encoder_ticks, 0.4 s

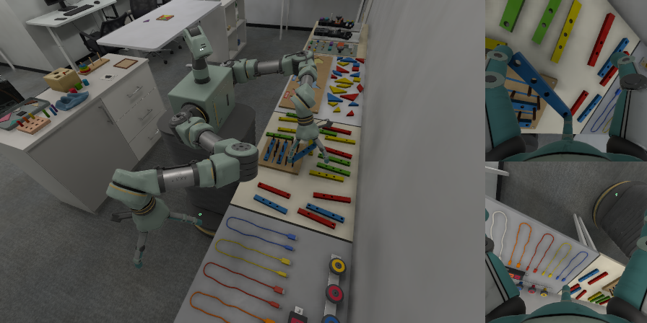R joints 105 24 66 111 26 126 -94, 165 -588 196, 0 0 -100, 0 100 0, 142, tips 0 -108 127, 96 55 129, -96 55 129. L joints 103 10 -94 96 -121 89 30, 526 -70 125, 31 -19 -93, 80 -49 36, 142, tips 0 80 146, 80 -41 142, -80 -41 142. Torso joints 249. Base. Camera 526 -762 838, -27 60 -75, 93 36 -5
3248,2320,2797,3309,2339,3484,975,142,0,-108,127,96,55,129,-96,55,129,3221,2164,981,3140,668,3061,2392,142,0,80,146,80,-41,142,-80,-41,142,249,0,0,2048

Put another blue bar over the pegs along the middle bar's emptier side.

3248,2319,2796,3309,2339,3484,976,142,0,-109,127,96,55,128,-96,55,128,3243,2203,970,3280,600,3158,2662,142,0,80,146,64,-37,148,-66,-38,148,249,0,0,2048
